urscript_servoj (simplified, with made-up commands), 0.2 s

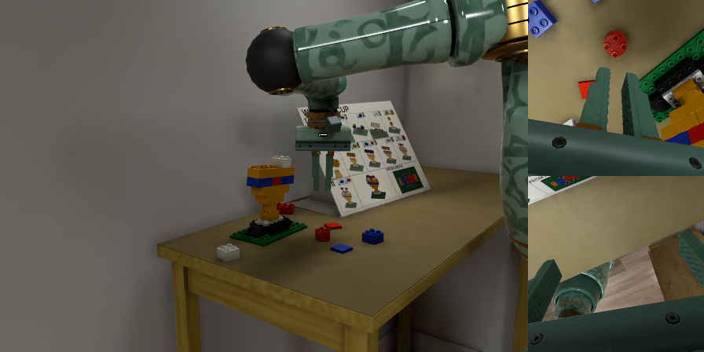R joints 120 46 -92 69 -134 140 151, 543 -361 1188, 0 0 -100, 0 -100 0, 110. L joints 85 46 -90 107 111 -102 51, 461 210 920, 1 1 -100, 67 74 1, 13. Torso joints 331. Base. Camera -269 876 1134, 80 -57 -19, -58 -81 -2
right: servoj([2.0872, 0.8086, -1.6043, 1.2114, -2.3379, 2.4380, 2.6307])
right: rq_move(0)
left: servoj([1.4901, 0.8055, -1.5683, 1.8680, 1.9348, -1.7779, 0.8841])
left: rq_move(225)
set_torso([0.331])
set_base([0.000, 0.000, 0.0000])

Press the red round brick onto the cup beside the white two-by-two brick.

left: servoj([1.5461, 0.8044, -1.5606, 1.8654, 2.0136, -1.8409, 0.8281])
left: rq_move(227)
set_base([0.000, 0.000, 0.0002])
